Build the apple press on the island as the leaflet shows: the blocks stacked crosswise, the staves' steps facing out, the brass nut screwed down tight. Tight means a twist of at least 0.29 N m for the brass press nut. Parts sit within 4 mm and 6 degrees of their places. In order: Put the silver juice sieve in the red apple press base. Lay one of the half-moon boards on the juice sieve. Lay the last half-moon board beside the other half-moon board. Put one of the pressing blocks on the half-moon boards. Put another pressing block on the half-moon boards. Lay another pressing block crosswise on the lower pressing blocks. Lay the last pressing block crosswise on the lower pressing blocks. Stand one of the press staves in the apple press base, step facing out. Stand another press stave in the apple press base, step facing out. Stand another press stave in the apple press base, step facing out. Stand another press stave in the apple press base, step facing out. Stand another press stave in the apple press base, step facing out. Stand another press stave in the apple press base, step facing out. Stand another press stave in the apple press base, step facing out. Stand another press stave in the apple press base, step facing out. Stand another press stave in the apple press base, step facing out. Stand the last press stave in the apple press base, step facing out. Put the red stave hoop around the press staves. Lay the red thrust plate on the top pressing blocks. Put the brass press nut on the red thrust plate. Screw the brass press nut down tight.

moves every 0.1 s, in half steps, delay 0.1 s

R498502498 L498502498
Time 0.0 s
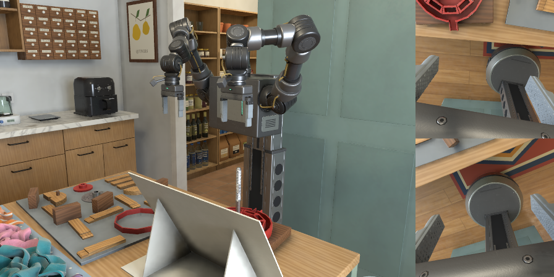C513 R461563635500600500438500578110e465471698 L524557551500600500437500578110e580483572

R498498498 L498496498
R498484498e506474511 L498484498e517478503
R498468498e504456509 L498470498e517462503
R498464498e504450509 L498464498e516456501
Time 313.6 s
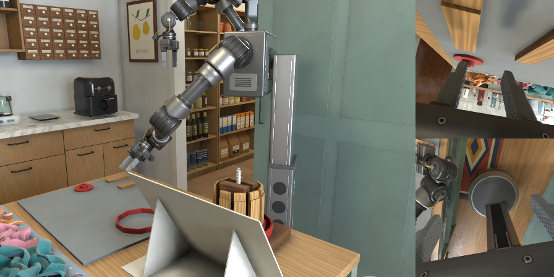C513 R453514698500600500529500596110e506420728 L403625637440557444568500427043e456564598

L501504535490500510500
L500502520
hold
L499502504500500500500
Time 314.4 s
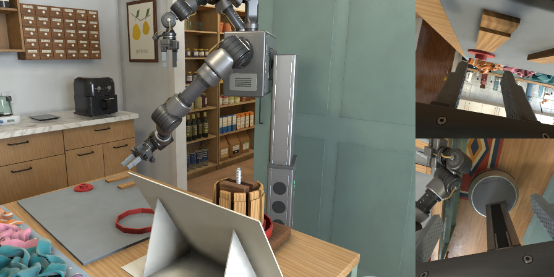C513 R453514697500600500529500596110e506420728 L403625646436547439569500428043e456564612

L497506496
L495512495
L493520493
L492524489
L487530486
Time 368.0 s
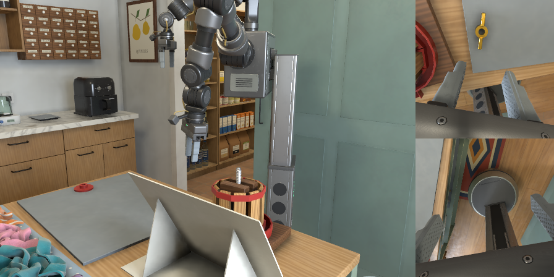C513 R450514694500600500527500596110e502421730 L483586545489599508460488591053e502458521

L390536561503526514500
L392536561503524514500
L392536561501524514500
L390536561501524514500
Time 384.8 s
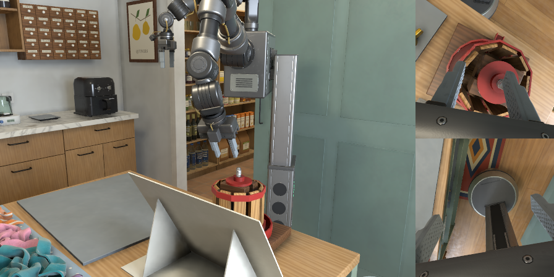C513 R450514695500600500527500596110e502421730 L514575517527589536591488461050e504454522

L449532539478466500540
L449544539478466500529
L449552539478464502500
L447560539478464502500
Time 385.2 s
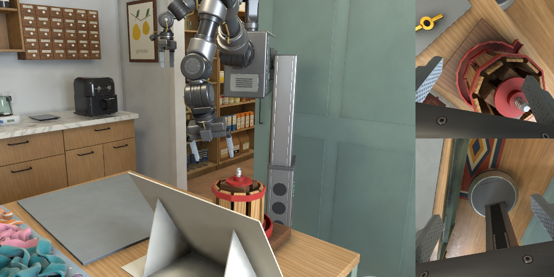C513 R450514694500600500527500596110e502421730 L504580525520594526598484485107e506454522

L448568537480464504500
L446576537480464504500
L447584539481464506500
L449590539481464506500
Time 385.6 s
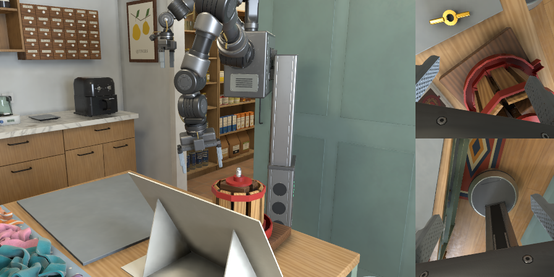C513 R450514695500600500527500596110e502421730 L495593532512598517598486512108e503465517

L450592537481464508500
L452588534483466507500
L458578533485470507500
L467564527489476506500
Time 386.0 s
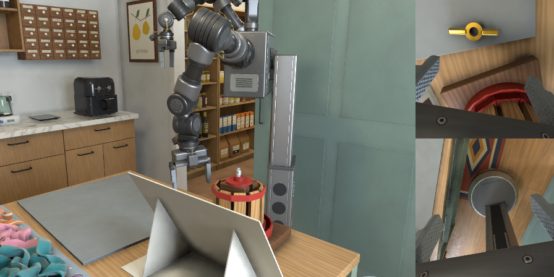C513 R450514694500600500527500596110e502421730 L484612540504600506592494540108e497490513

L472552522491482506500
L480536514495488503500
L487524509496492501500
L493512504498496500500
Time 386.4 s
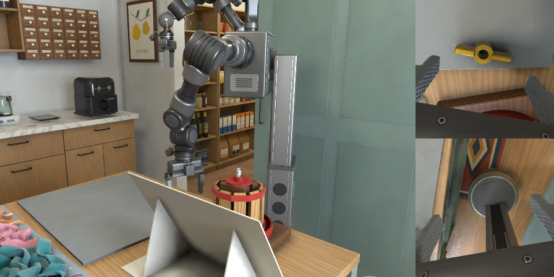C513 R450514694500600500527500596110e502421730 L480620544501600501587499550108e496499514

hold
L496504501
hold
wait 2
L498508500
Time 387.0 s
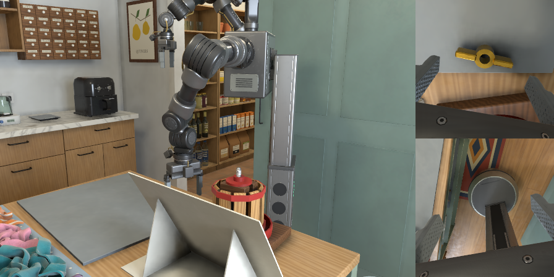C513 R450514694500600500527500596110e502421730 L479622544500600500586500551108e495501514

L498514500
L498522500
L498530500
L498538500
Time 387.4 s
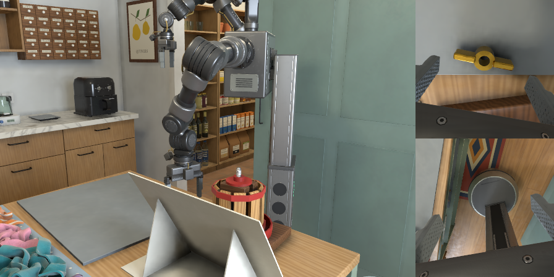C513 R450514694500600500527500596110e502421730 L479624544500600500586500551108e495503514

L496544501
L496544499
L498540500
L498532500
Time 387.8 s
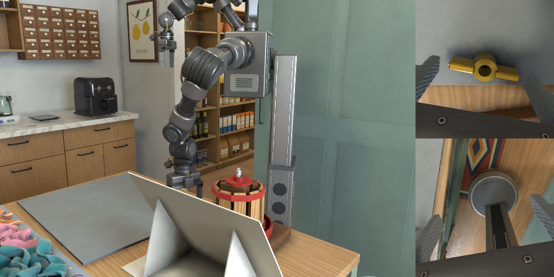C513 R450514694500600500527500596110e502421730 L479633544500600500586500551108e494511515

L498524500
L498516500
L498510500
hold
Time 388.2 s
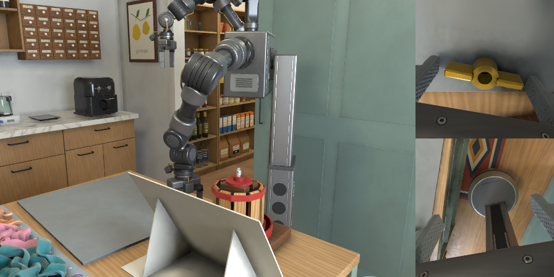C513 R450514694500600500527500596110e502421730 L479636544500600500586500551108e494514516

hold
L498502500500500500460
L498502500500500500460
L498504500500500500460
L496504501500500500460
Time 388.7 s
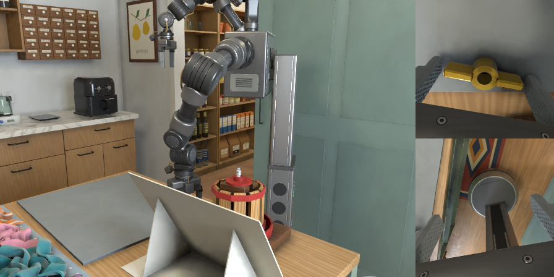C513 R450514694500600500527500596110e502421730 L479636544500600500586500551094e494514516

L496504501500500500460
L496504501500500500490
L496504501500500500490
L496504501500500500490
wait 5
L498500500
L498494500
L498482500
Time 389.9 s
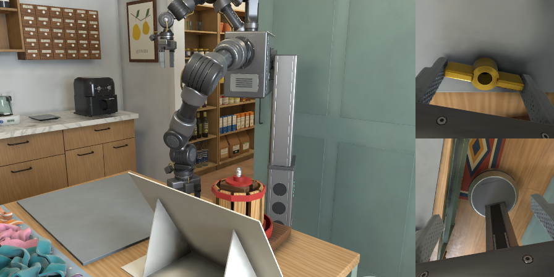C513 R450514694500600500527500596110e502421730 L479636544500600500586500551089e494513515

L500472498
L505458495
L512444489
L521430484500502500500
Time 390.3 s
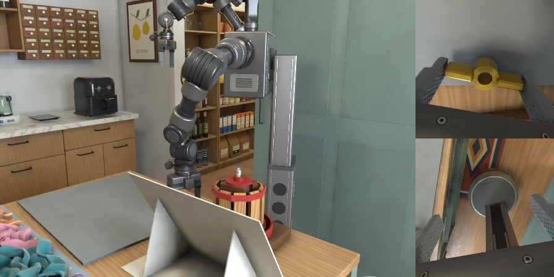C513 R450514694500600500527500596110e502421730 L480631544500600500586500551089e494509515

L528420476
L538414468500504500500
L545410462500504500500
L551410457500506500500
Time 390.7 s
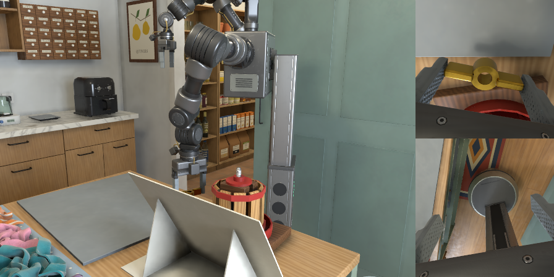C513 R450514694500600500527500596110e502421730 L485616539500600500587500550089e497491513

L554410454e533376520
L558414454502506498500e538386525
L560416451
L565420446500506500500
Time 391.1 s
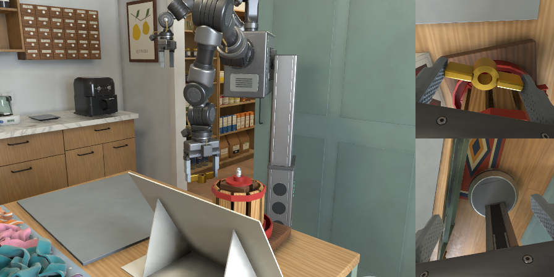C513 R450514694500600500527500596110e502421730 L496598530500600500588500547089e502467517

L567424446500506500500
L568436443500506500500
L566448444500506500500
L561464449500506500500
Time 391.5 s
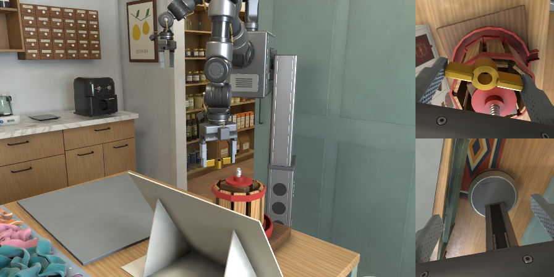C513 R450514694500600500527500596110e502421730 L510582520500600500590500543089e509450523

L554476454500506498500
L542488463500504498500
L529496472
L515502485
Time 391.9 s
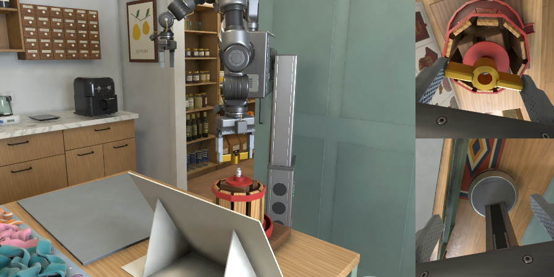C513 R450514694500600500527500596110e502421730 L522577510500600500592500540089e516446525

L507506495
hold
hold
hold
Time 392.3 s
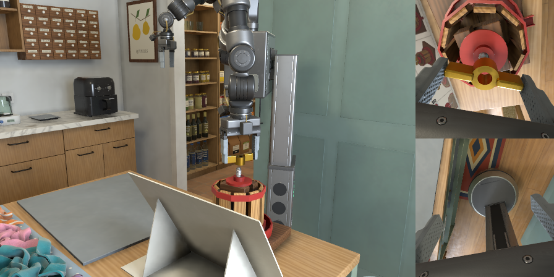C513 R450514694500600500527500596110e502421730 L524577508500600500592500540089e516447525

L496502501500502500500
L496504501
L496506499
L494510499
L494510501
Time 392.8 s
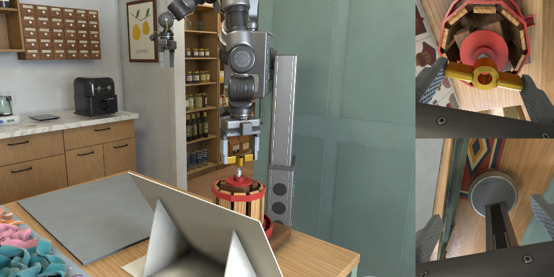C513 R450514694500600500527500596110e502421730 L524578508500600500592500539089e516447524

L494510501
L496508501
L496506501
L496506501
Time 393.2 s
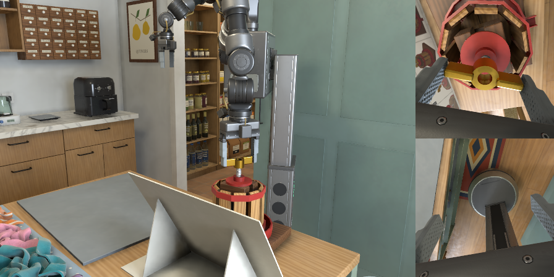C513 R450514694500600500527500596110e502421730 L524580508500600500592500539089e516449523

hold
L498506500
L496500501
hold
hold
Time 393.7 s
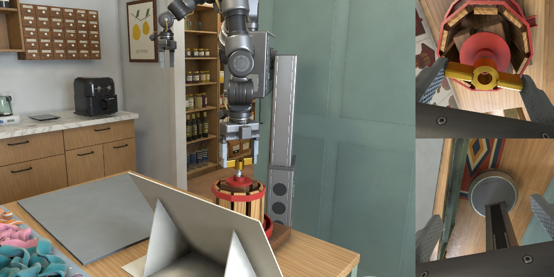C513 R450514694500600500527500596110e502421730 L524580508500600500592500539089e516450523

hold
hold
hold
L496500501500520500500
L496500501500544500500
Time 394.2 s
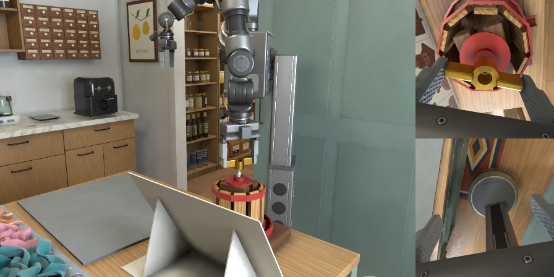C513 R450514694500600500527500596110e502421730 L524580508500600500592500539089e516450523

L496500501500574500500
L496502501500594500500
L496502501500606500500
L496502501500608500500
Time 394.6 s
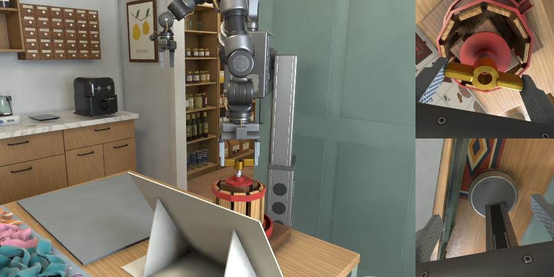C513 R450514694500600500527500596110e502421730 L524580508500600500600500496089e514450523

L496500501500608500500
L496500501500608500500
L496500501500608500500
L496498501500604500500
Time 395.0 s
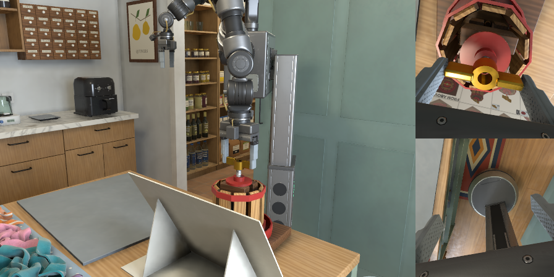C513 R450514694500600500527500596110e502421730 L523581508500600500571500430089e510450523

L496498501500588500500
L496498501500564500500
L496498501500536500500
L496498501500514500500
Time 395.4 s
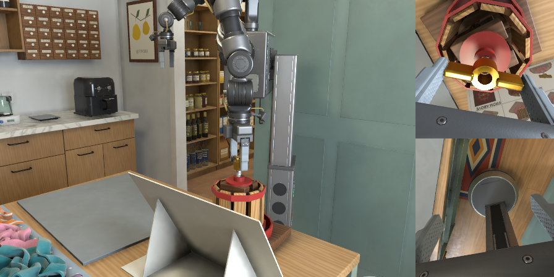C513 R450514694500600500527500596110e502421730 L523581508500600500518500402089e508451523

hold
hold
L496500501
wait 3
L496502501500500500516
hold
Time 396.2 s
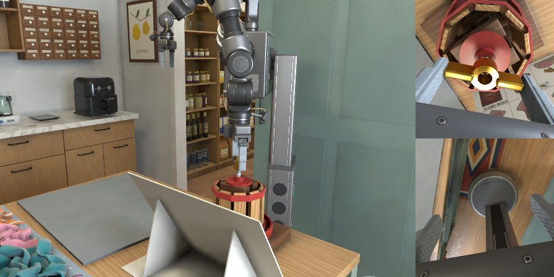C513 R450514694500600500527500596110e502421730 L523581508500600500512500401089e507451523

hold
hold
hold
hold
L498502500500478500500
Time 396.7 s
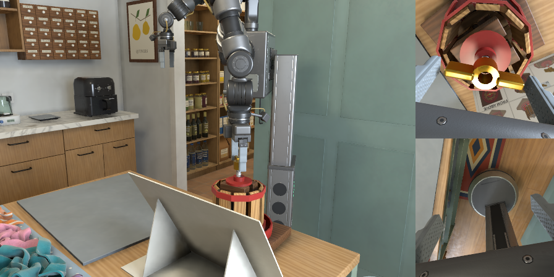C513 R450514694500600500527500596110e502421730 L523581508500600500512500401105e507451523

L498502500500454500500
L498502500500422500500
L496502501500400500500
L496502501500388500500
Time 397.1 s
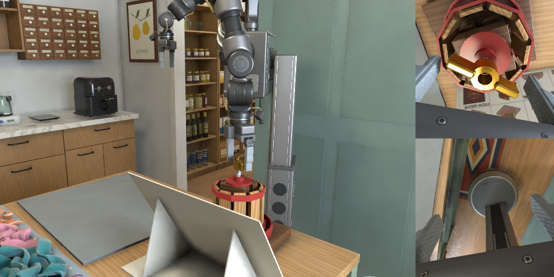C513 R450514694500600500527500596110e502421730 L523581508500600500555500417105e510451523

L496502501500384500500
L496502501500384500500
L496502501500388500484
L496502501500406500500
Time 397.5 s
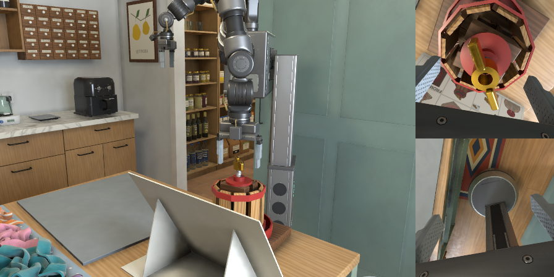C513 R450514694500600500527500596110e502421730 L523581508500600500596500471105e512450523

L498502498500432498500
L498506498502462498500
L498510500
L498510500500498500500
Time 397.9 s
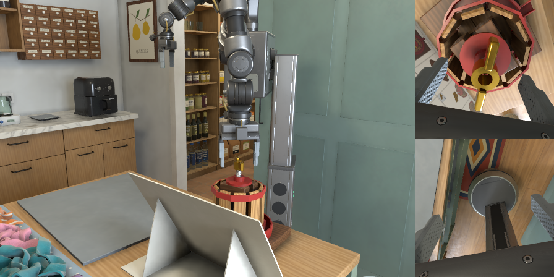C513 R450514694500600500527500596110e502421730 L523581508500600500599500512089e514450523

hold
hold
hold
L498498500
L500496502
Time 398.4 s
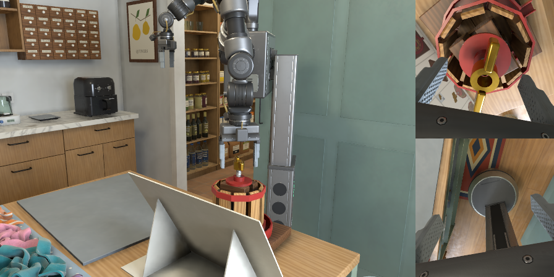C513 R450514694500600500527500596110e502421730 L524582508500600500599500512089e514451522

L506494501
L511494504
L513496514
L516498527
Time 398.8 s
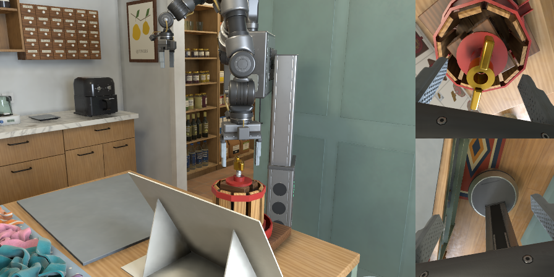C513 R450514694500600500527500596110e502421730 L525581509500600500599500512089e515450523

L520500539
L528502545
L538502537
L548502525
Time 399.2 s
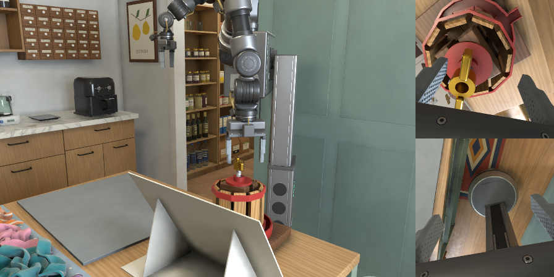C513 R450514694500600500527500596110e502421730 L530580516500600500599500512089e518449523

L554502503
L556504487
L546504466
L533502452
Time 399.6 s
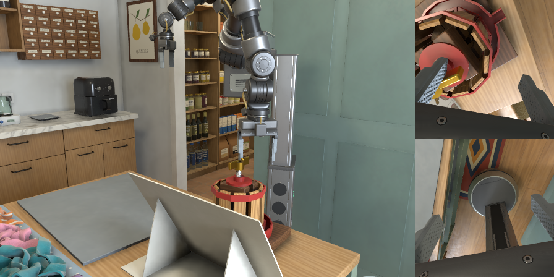C513 R450514694500600500527500596110e502421730 L540580517500600500599500512090e522450522

L513502444
L492504442
L471504447
L456504456
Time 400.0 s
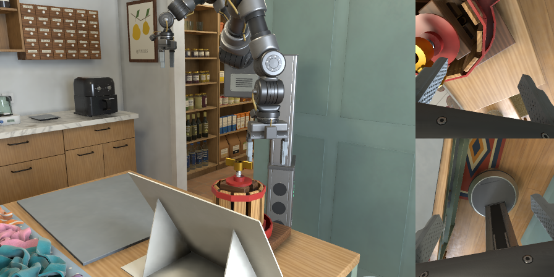C513 R450514695500600500527500596110e502421730 L544580508500600500599500511089e523452521

L444504475
L439504492
L440504514
L447504531
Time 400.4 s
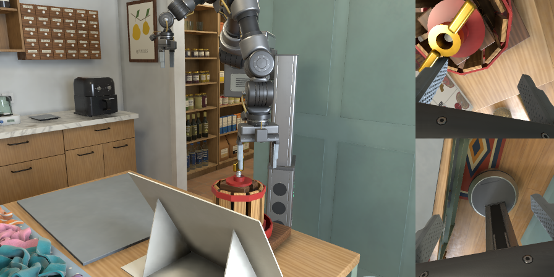C513 R450514694500600500527500596110e502421730 L534581502501600500599499512089e518452521

L461502549
L479502557
L500502559
L519502555
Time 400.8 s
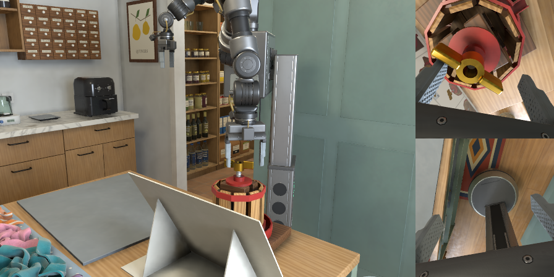C513 R450514694500600500527500596110e502421730 L528581509500600500599500512089e516450522

L535504544
L547504529
L555504509
L557502489
